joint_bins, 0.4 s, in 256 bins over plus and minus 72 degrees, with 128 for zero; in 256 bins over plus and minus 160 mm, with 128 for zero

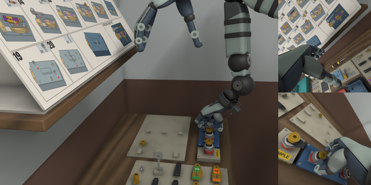R joints 125 38 -15 135 -4 53 -21, 348 -359 853, -1 0 -100, 91 -42 -1, 16, tips 14 19 90, 14 60 91, 5 37 62, -9 34 55. L joints 164 1 45 99 42 -30 7, 487 20 1233, 0 0 -100, -100 0 0, 81, tips 13 10 103, 18 -89 104, 3 -89 105, -11 -90 102. Torso joints 776. Base. Camera 494 501 1320, 10 -93 -34, -99 -9 -6

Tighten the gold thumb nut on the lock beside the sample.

134 141 107 119 83 91 49 52 128 128 128 128 128 128 128 128 128 128 128 128 128 128 128 128 128 128 128 255 128 128 128 128 128 128 128 128 128 128 128 128 128 128 128 128
